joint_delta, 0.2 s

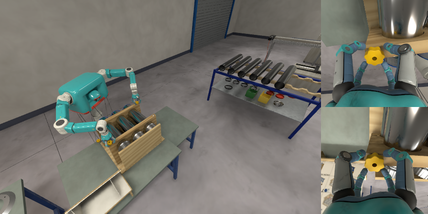R joints 65 60 -60 75 84 -88 5, 538 -388 507, 0 0 -100, 93 37 0, 56, tips 0 -35 123, 34 0 123, 0 35 123, -34 0 123. L joints 79 48 -78 91 -90 82 -22, 494 194 507, 0 0 -100, 16 -99 0, 56, tips 0 35 123, 35 0 123, 0 -34 123, -34 0 123. Torso joints 584. Base. Camera 1233 -872 1464, -29 71 -64, 94 34 -4

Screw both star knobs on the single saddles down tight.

R499499500500500500246500i500500500m500500500r501500500 L498499502501496500728501t500500500i500500500m500500500r500500500 B500500500
